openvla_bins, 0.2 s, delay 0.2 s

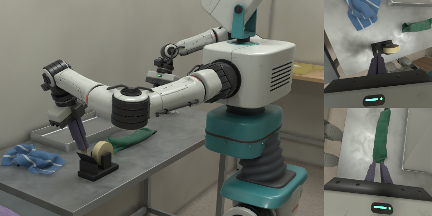R -33 21 1854, -24 97 -4, -83 -18 53, 18. L -242 114 1397, 18 81 56, 53 -56 64, 2. Base. Camera 1446, 3 -96 -28

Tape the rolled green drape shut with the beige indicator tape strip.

128 128 128 128 128 128 35 130 126 131 114 124 138 1 128 128 128
